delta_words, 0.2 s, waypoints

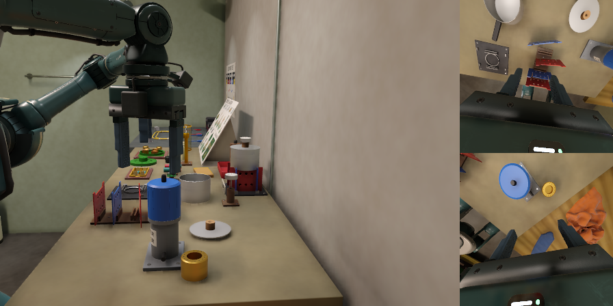R -128 128 544, 0 100 -1, 94 0 -34, 84. L -208 134 864, 0 100 0, 11 0 -99, 56. Base. Camera 1181, 0 20 98, 100 -2 0

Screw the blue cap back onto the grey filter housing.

done
